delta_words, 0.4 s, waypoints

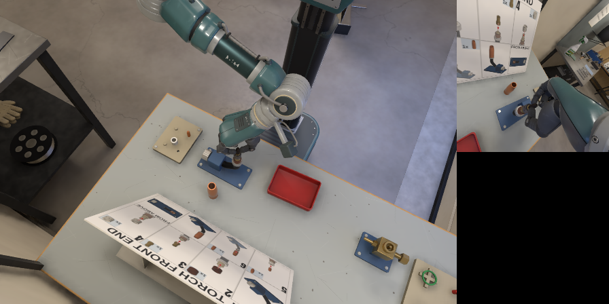R 16 709 326, 0 100 0, -99 0 -13, 2, tips 17 32 106, 19 55 108, 6 43 74, -10 40 66, -21 39 60. Camera 863, 0 91 42, 100 1 0

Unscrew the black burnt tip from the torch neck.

R near 2 tipnear 1 ccw 36 close 2t501503499i501497498m500500495r500500495l501500495
